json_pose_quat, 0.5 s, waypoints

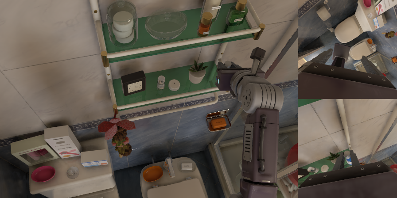R 349 -704 609, 42 -63 -65, -83 -56 1, 22. L 403 -68 489, 0 0 -100, 0 -100 0, 110. Camera 307 -176 1303, 23 -40 -89, -85 -53 2
{"right": {"position": [0.349, -0.704, 0.609], "rotation": [0.199, 0.803, -0.426, 0.366], "gripper": 0.022}, "left": {"position": [0.403, -0.068, 0.489], "rotation": [0.001, -1.000, 0.000, 0.001], "gripper": 0.110}}

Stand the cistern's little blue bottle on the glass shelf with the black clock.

{"right": {"position": [0.364, -0.717, 0.572], "rotation": [0.184, 0.815, -0.399, 0.377], "gripper": 0.020}, "left": {"position": [0.402, -0.066, 0.489]}}
